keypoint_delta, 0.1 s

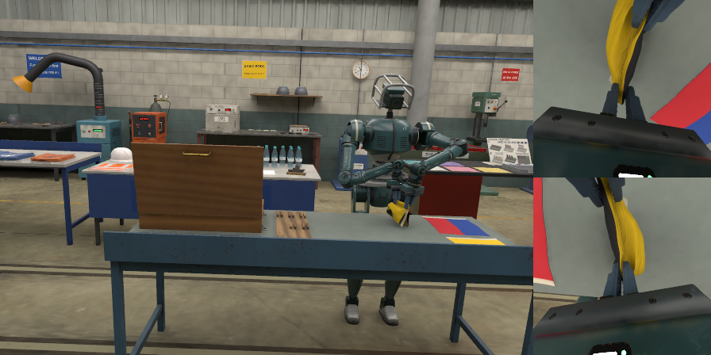R 737 555 2136, -1 99 -14, -94 -5 -33, 5. L 768 553 2036, -10 99 12, 94 5 32, 14. Base. Camera 663, 1 20 98, 100 -3 0

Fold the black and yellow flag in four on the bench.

R495500495502501501496499491 L512499501484501496496500492
